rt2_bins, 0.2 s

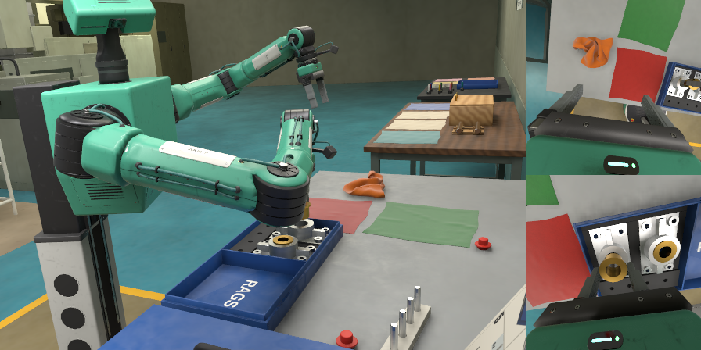R 490 43 116, -1 -1 -100, -37 -93 1, 50. L 563 404 330, 24 -9 -97, -33 -94 0, 110. Base. Camera 507 -1120 526, -9 96 -27, 99 7 -7

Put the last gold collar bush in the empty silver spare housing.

0 126 129 120 128 128 128 178 128 128 128 128 128 128 0 128 128 128
